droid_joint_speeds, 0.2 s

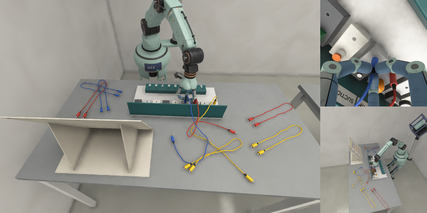R joints -16 39 75 -9 52 -75, 587 154 70, 12 -6 -99, -10 99 -7, 8, tips 0 -11 134, 10 6 133, -11 6 133. Torso joints 255. Base. Camera 1178 -41 688, -67 5 -74, 10 99 -2

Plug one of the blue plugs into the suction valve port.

[0.00, -0.01, 0.05, -0.01, -0.07, 0.01, 1.00, 0.000, 0.017, -0.007, -0.017, -0.014, -0.007, 0.019, -0.015, -0.008, 0.000, 0.000, 0.000, 0.00]
